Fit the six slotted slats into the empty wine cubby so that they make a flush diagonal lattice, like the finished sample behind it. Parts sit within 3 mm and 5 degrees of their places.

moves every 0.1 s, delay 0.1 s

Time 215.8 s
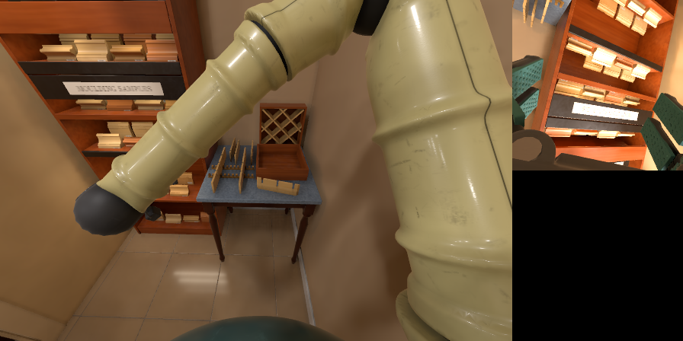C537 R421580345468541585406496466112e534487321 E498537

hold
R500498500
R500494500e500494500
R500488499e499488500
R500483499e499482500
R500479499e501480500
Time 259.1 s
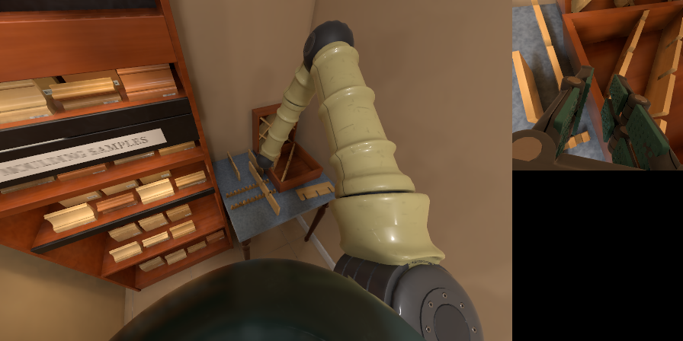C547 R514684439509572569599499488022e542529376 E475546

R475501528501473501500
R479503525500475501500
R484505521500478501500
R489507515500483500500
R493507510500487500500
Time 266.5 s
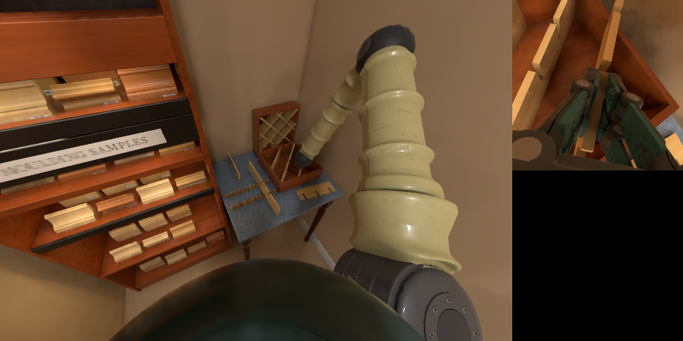C547 R571689441525572565593499464010e576534373 E475546

R500522498
R499519499
R499514500
R500510499e504511502
R500505499
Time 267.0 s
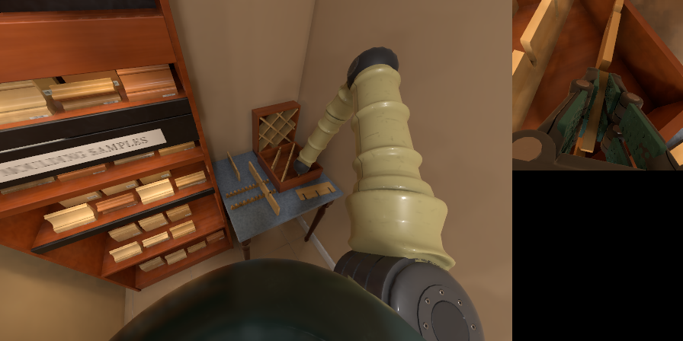C547 R571699441525571566593499464010e575542376 E475546

R500502499
hold
hold
R499499500
hold
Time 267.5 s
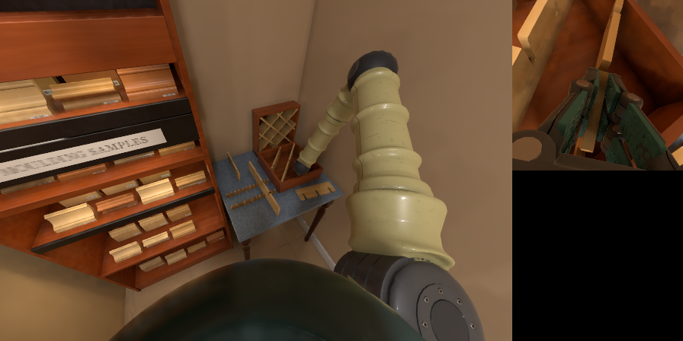C547 R571700441525571566593500464010e577543376 E475546

hold
hold
hold
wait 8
R499499499500500500514
R499499499500500500512
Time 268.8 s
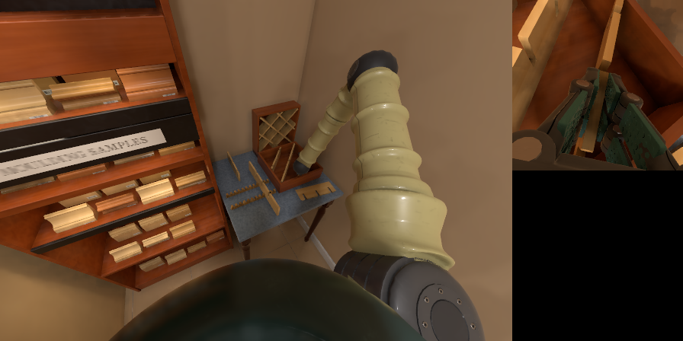C547 R571700441525571566593500464010e576543376 E475546

hold
hold
R500499500
R500498499
R500492499
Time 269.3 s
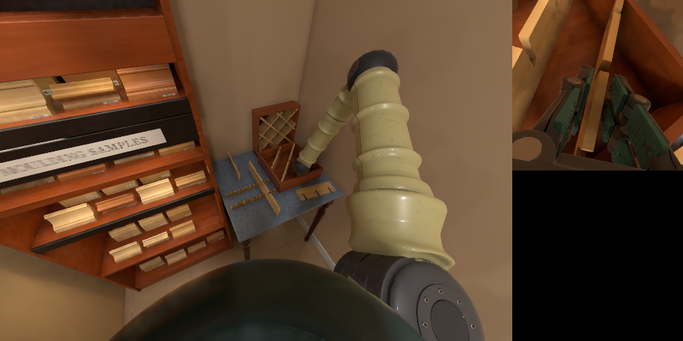C547 R571700441525571566593500464022e576543376 E475546

R500479499
R495471493501498500500
R486472479503492499500
R477480465504487498504
R469489457504484499500e515493493
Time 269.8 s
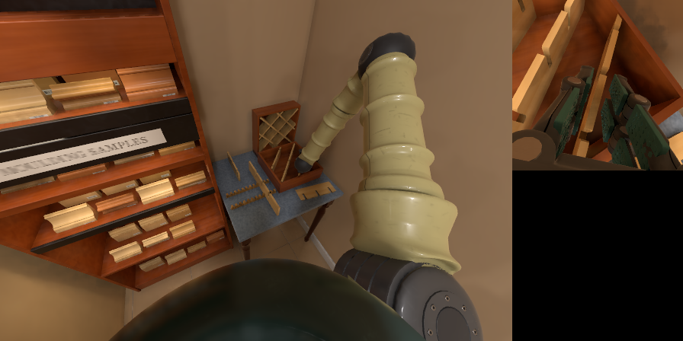C547 R566688433519569570597499475024e580532372 E475546

R464496453502483500500e512499496
R462499451501483500497e507501498
R461498451500483500500e501501500
R460497451499483500500e497499501
R460496452498483500500e492498502
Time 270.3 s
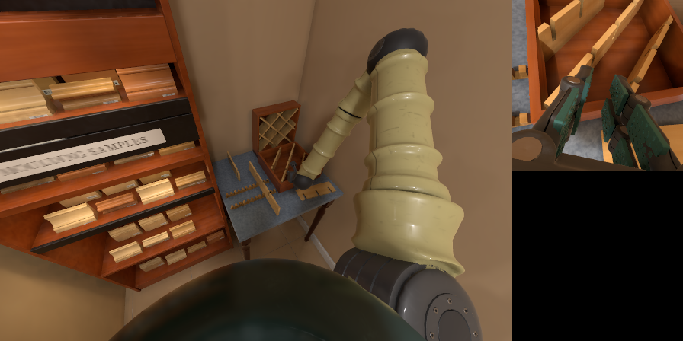C547 R547686410499567574600499502023e583532370 E475546

R460497452497483500500e489498502
R461496454497483500500e486497503
R463497459497483499500e484498504
R467500465497485499500
R475504475498488500500
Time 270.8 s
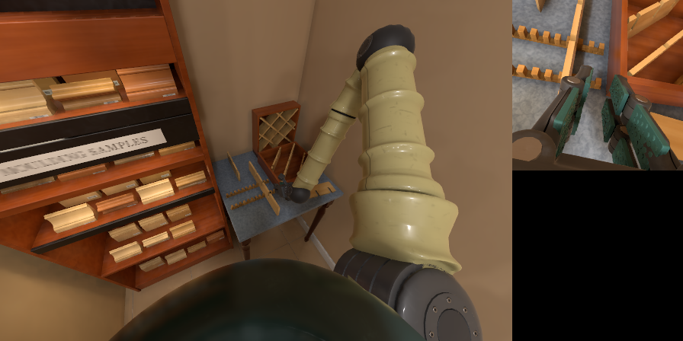C547 R525684385477572566594499534023e574531373 E475546

R485506485499492501500
R493506493500496501500
R498504497
hold
hold
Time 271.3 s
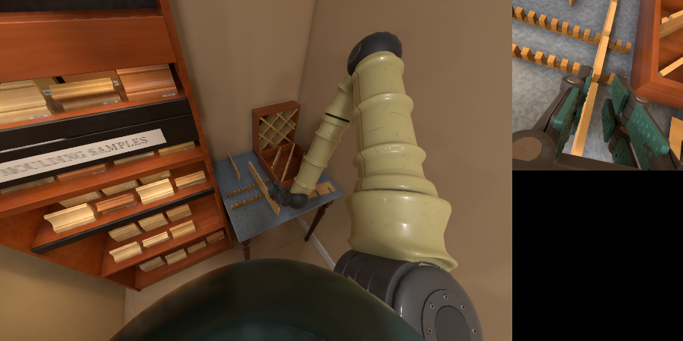C547 R521687381471572564591500541023e572534374 E475546

R499502499
R499504499
R500508500
R500513499
R499519499
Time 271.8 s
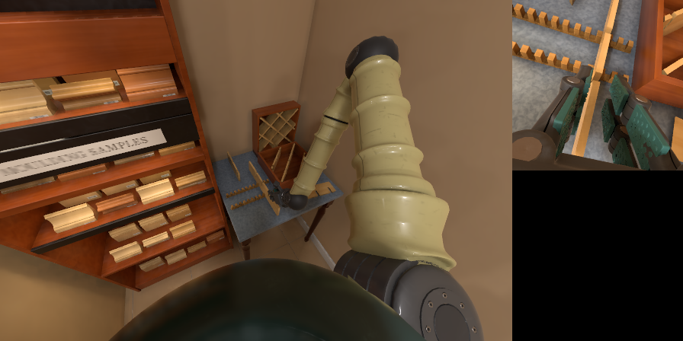C547 R521689381471572564591500541023e572536375 E475546

R500522500
R500521500
R500517499
R500510499
R500505499
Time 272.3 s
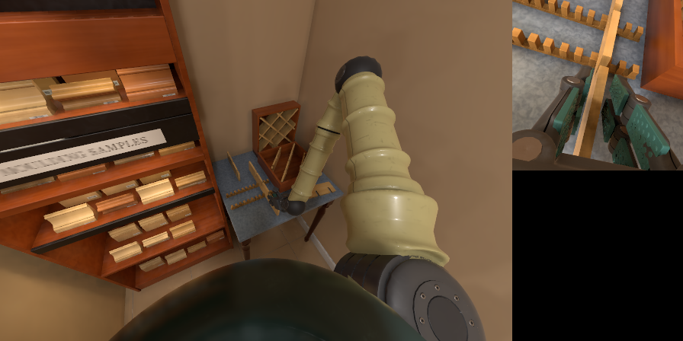C547 R521700381471572564591500541023e569547379 E475546

hold
R499500500
R499499500500500500477
hold
hold
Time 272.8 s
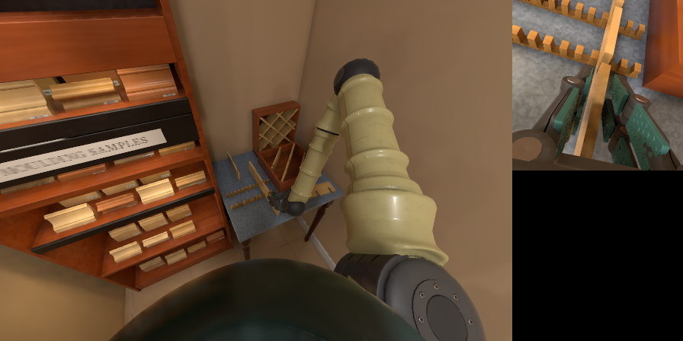C547 R521701381471572564591500541009e569548379 E475546

hold
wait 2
R500497500
R500493500
R500481501
R501470503500498500500e509467488
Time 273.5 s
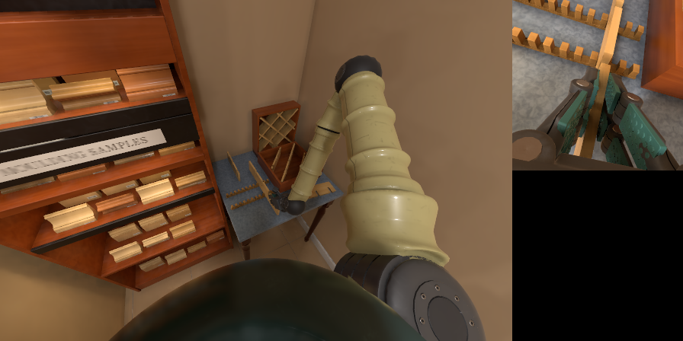C547 R521697381471572563591500541010e570544378 E475546

R503465513497494498500e511452481
R506466523494490496500
R506467529492488495500
R505467531491488494500
R503465530491488493500
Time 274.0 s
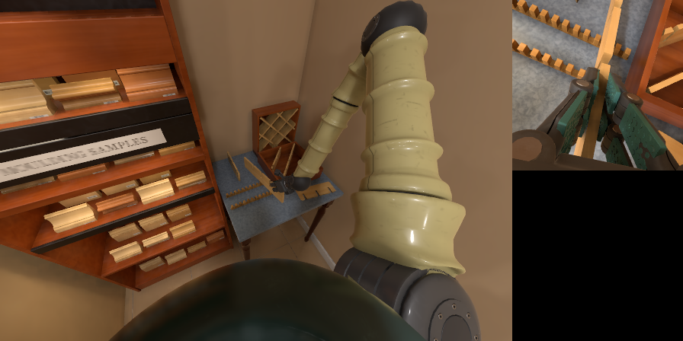C547 R524679393468582546582500557010e573515365 E475546

R501464528490489491500
R499464527490489490500
R496463527489489489500
R494463526489490488500
R492463527489490487500
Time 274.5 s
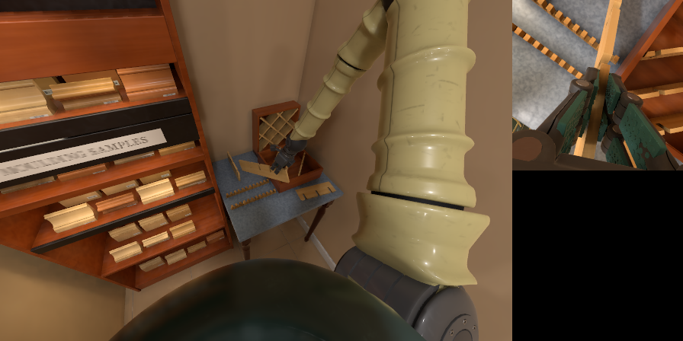C547 R524660407479596520568500573010e564496353 E475546

R489463526489490485500
R487463525488490483500
R484463525488490482500
R481464526488490481500
R478465525488490479500
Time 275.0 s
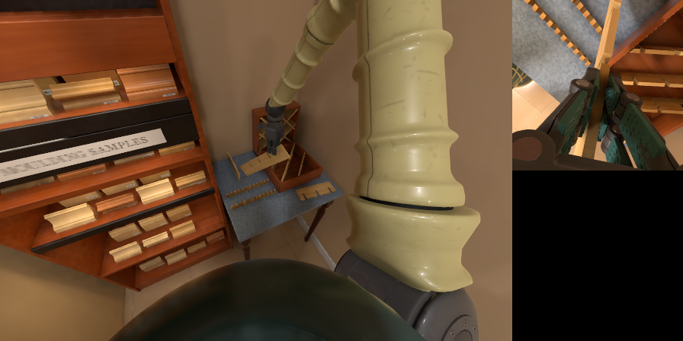C547 R517640421509599494553500585010e540491352 E475546

R475469524488490478500
R470474524490490477500
R467479524491490477500
R465488524491490478500
R465497523492491479500
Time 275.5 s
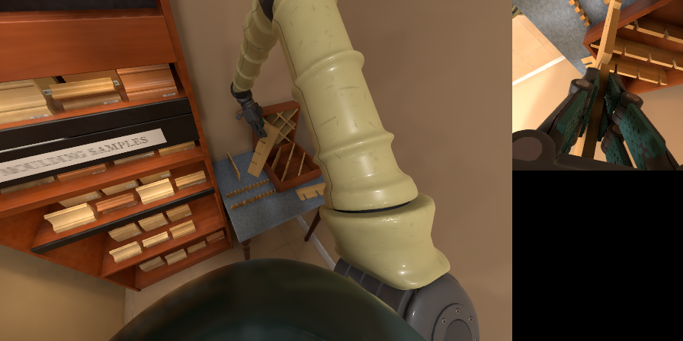C547 R505627433548585480539500592010e512501355 E475546

R468509521495492483500
R473517517497493489500
R483519511499494493500
R491516505500496497500
R496510502
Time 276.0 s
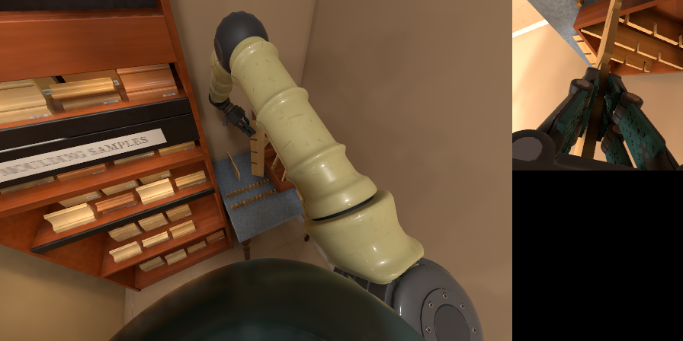C547 R491634443569570481527499596010e488526360 E475546

R498505500
hold
hold
R500499500500500499500
hold
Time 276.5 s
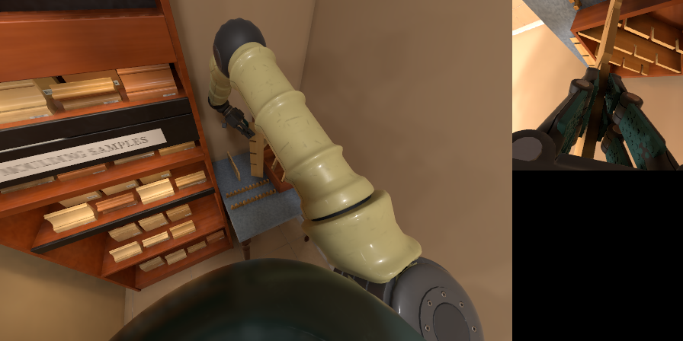C547 R491635443569570482526499597010e488527361 E475546

hold
R500501498
R501503497500500500500
R502504497
R503505497501500501500
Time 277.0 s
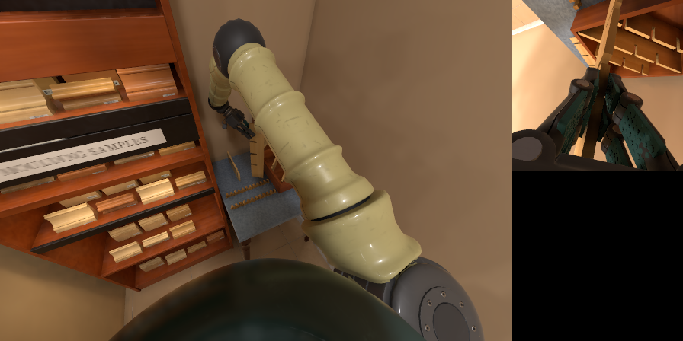C547 R491636442569570482526499597010e488527361 E475546

R502505498
R501502499500500501514
R500501499500500500506
hold
hold
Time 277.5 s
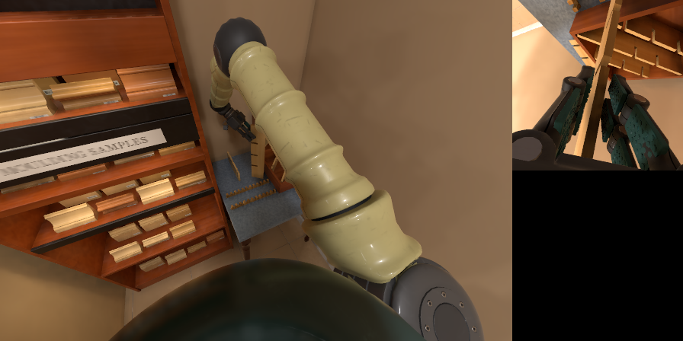C547 R492638442568571483526499597016e488526361 E475546

hold
R501498499501500502500
R501495499501500505500
R504489499503500512500
R507483498505500519500
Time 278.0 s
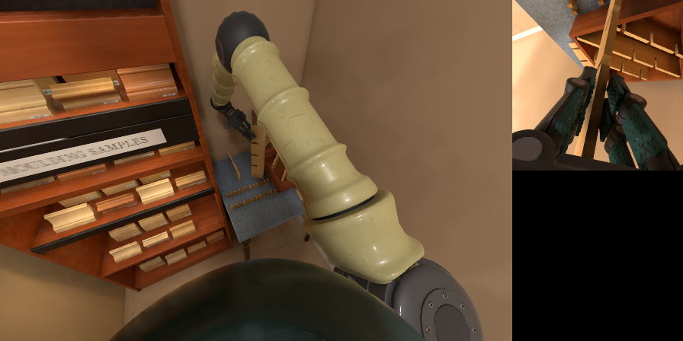C547 R493636441562577484526499597016e493520360 E475546

R510481497506500524500
R510483496506500526500
R508487497507500528500
R508491498507500528500
R509495497507500528500
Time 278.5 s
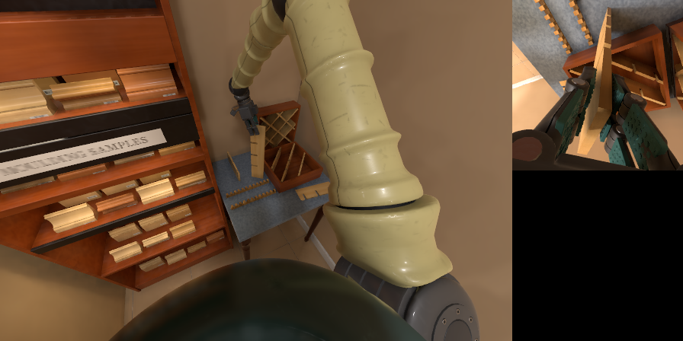C547 R497629440525597495526498596016e517501356 E475546

R509498497506500528500
R509502498506500527500
R508506498506500526500
R508510497506500525500
R507511498506500523500
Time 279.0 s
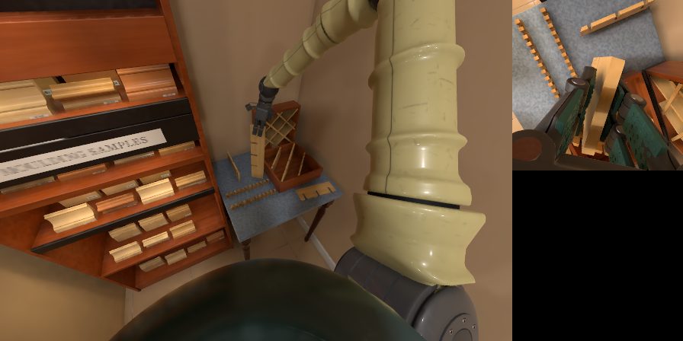C547 R501630439477597507527499596016e560497355 E475546

R507515498505500522500
R506518498505500521500
R506522498505500519500
R506524498505499518500
R506528498505500518500
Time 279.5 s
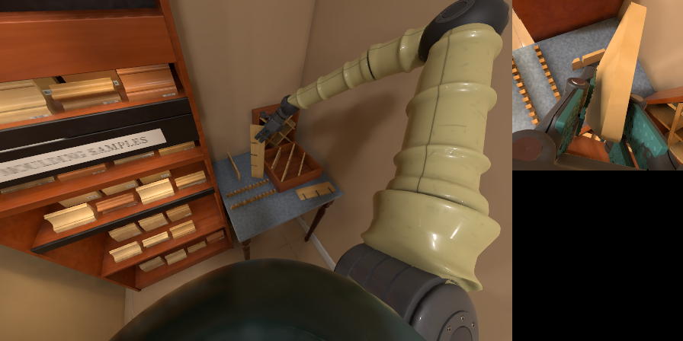C547 R504639438443581516527499596016e599518356 E475546

R507531498504500517500
R506531498503500514500
R505529499503500511500
R503524498503500509500
R503520498502500507500
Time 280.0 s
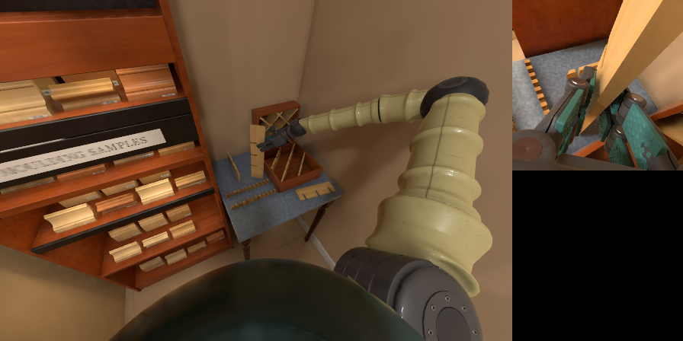C547 R507656437424562521526500596016e625557354 E475546

R502514499501500505500
R501510499501500503500
R500506499
R500503499500500501484
hold
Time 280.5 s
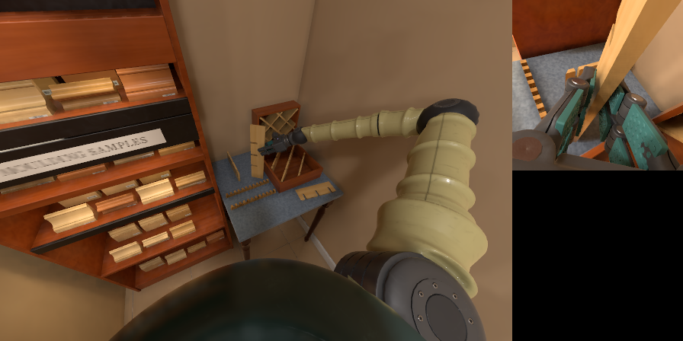C547 R508661437421557522526500596010e628566353 E475546

hold
hold
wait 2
R499498499
R499495499
R499485500
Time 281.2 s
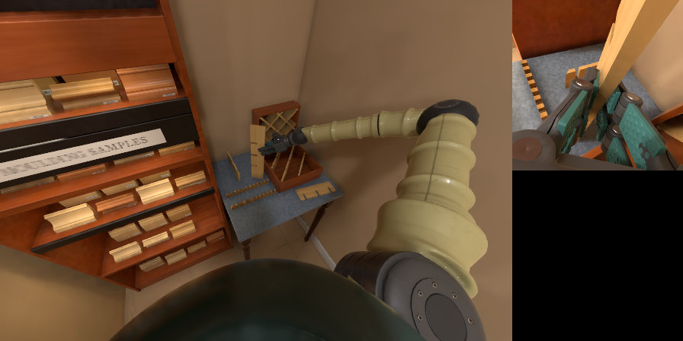C547 R508660437421557522527500596010e628566353 E475546

R499473500500500499500
R497459505500497497500
R494450511499493495500
R492449519498490490500e469449511
R492453525498489485500e455443516
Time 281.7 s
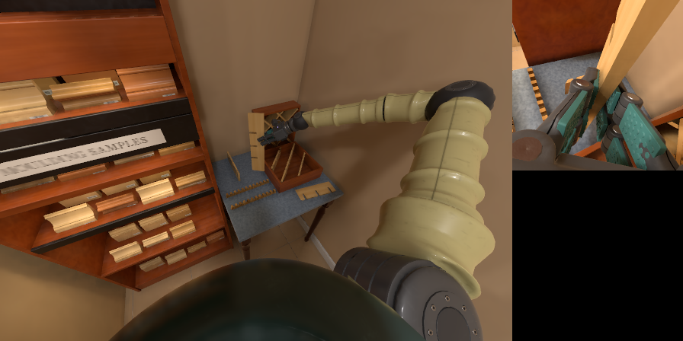C547 R506639442424564514518500598010e622548354 E475546

R497462526498492480500e447441515
R504475523498495476500e442444513
R511490519498499474500e441450510
R516503515498503474500
R520514512498505474500
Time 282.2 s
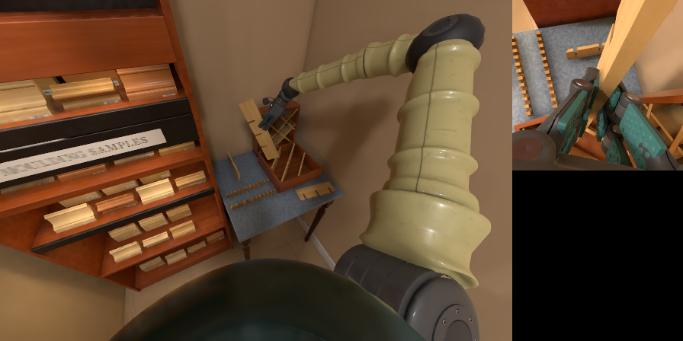C547 R511630453457590505512500599010e593521361 E475546

R523522510497506473500
R525527509497507474500
R526531507496507474500
R527535506495507474500
R527537506495507474500
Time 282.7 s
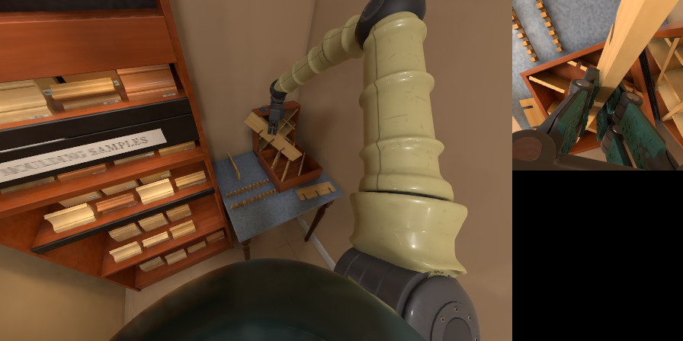C547 R525645458503600499524501597010e560516368 E475546

R528540506494506475500
R528541505494505475500
R525540505494504477500
R522537504495503480500
R517532503496503484500
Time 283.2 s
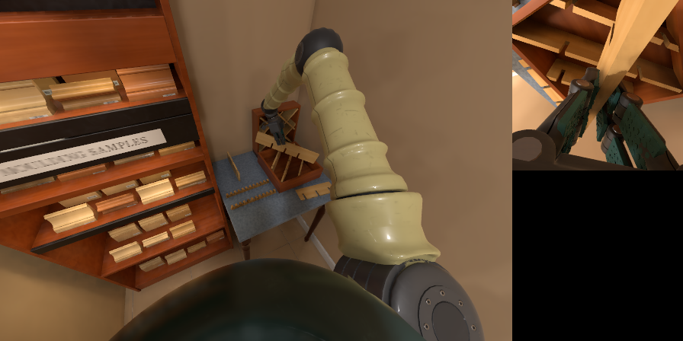C547 R539666460543589485533500594010e533537378 E475546

R513526502497502488500
R508518501497501492500
R505513500498500495500
R502506500
R500502499
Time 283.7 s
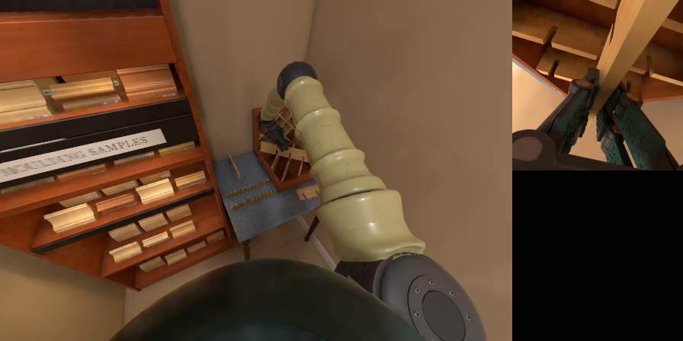C547 R544676461553582480535500594010e527550381 E475546

hold
hold
hold
R499501500
R499503499500500499500
R499505499500501499500
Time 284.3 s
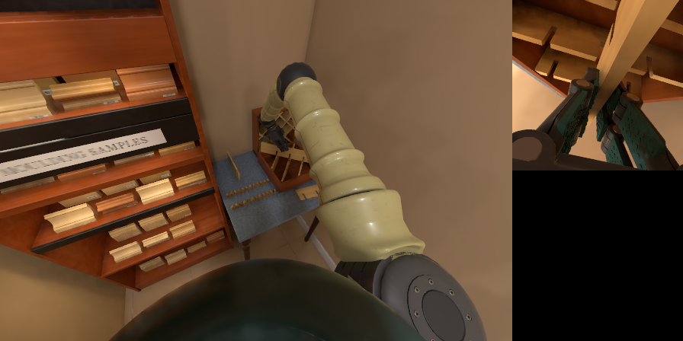C547 R543676462553582480535500594010e527551381 E475546

R499506499501501499500
R500507498
R500507498
R500507499
R499506500
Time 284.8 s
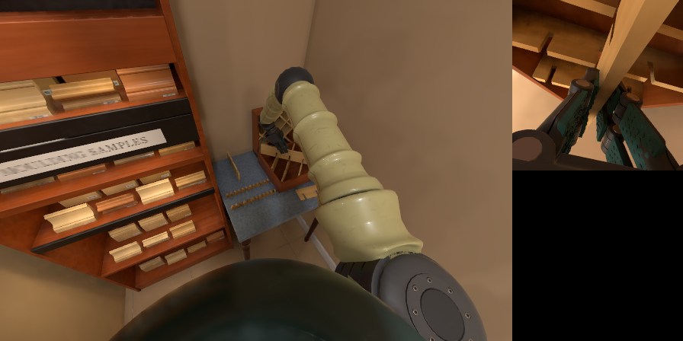C547 R543680461554582480536499593010e526554382 E475546

R499505500
R499504499
hold
hold
hold
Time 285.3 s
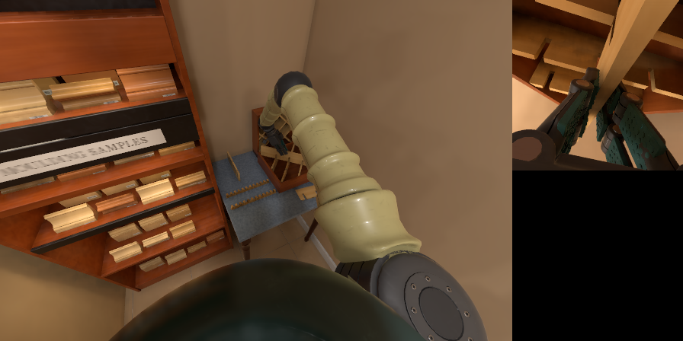C547 R543683461554582480536499593010e525557382 E475546

R500500500
R500503500
R500505500
R500504499
R500504499
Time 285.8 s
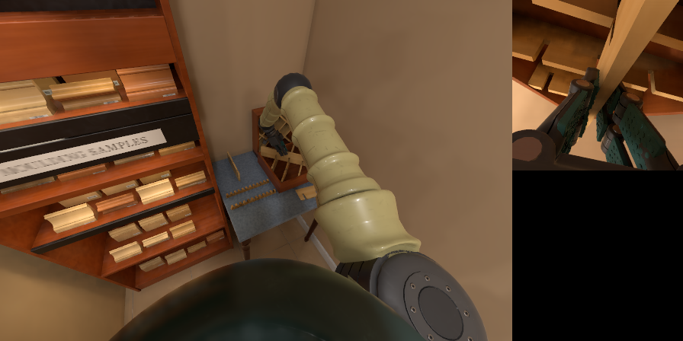C547 R543685461554582480536499593010e525559382 E475546

R499504499
R499505499
R499505499
R500505499
R500504500
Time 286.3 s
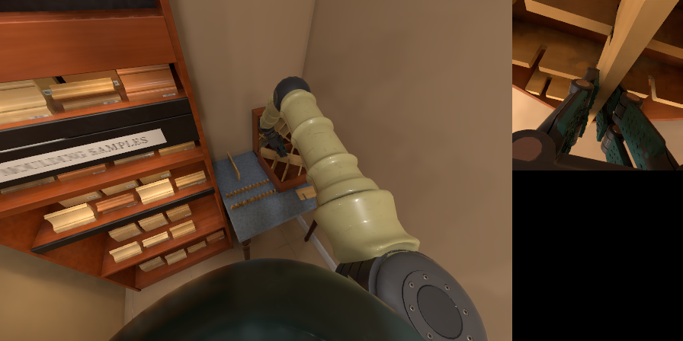C547 R543688461554582481536499593010e525561383 E475546

R500504500500501500500
R499504499e504505501
R499504499
R500505499
R500505499
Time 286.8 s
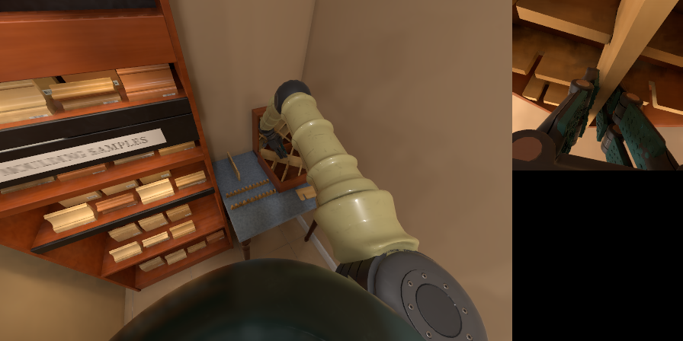C547 R543691461554582480536499593010e526564383 E475546

R499505499
R499504499
R499504500
R499504500
R500504499
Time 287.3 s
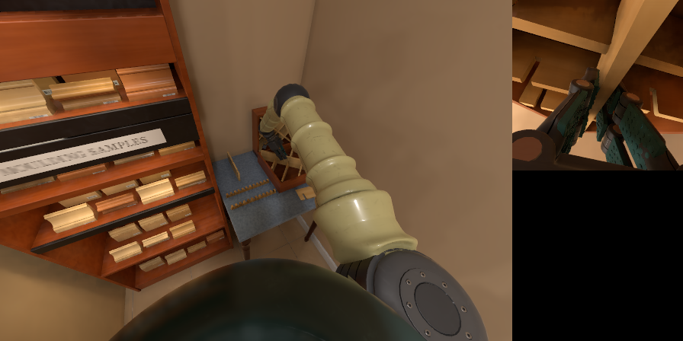C547 R543694461554582480536499593010e526567384 E475546

R500504499
R500505499
R499505500
R499504500
R499504499
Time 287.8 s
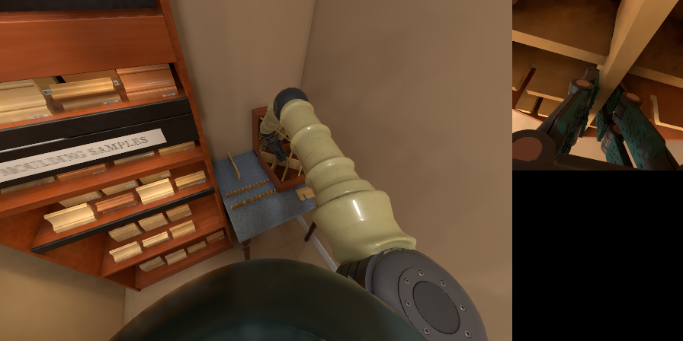C547 R543697461554582480536499593010e525570384 E475546

R500504499
R500504499
R499504500
R499505500
R500505499
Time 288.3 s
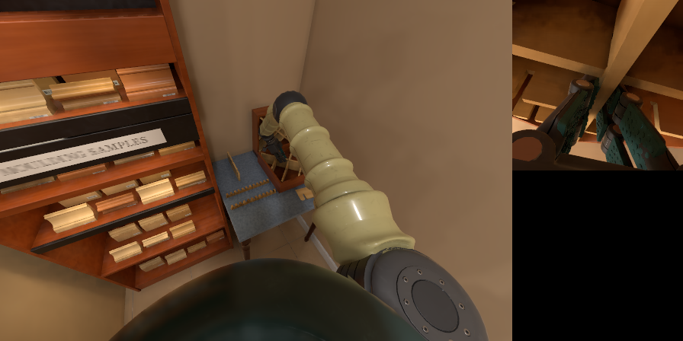C547 R543700461554582480536499593010e525572384 E475546

hold
hold
R500499500
hold
hold
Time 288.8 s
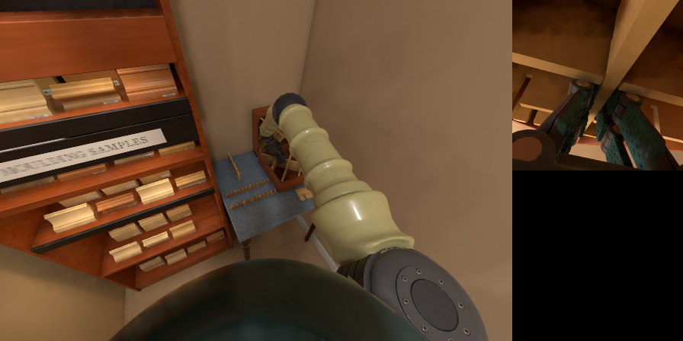C547 R543701461554582480536499593010e525573384 E475546

hold
R499499499500500500514
R499499499500500500512
hold
hold
R500499500
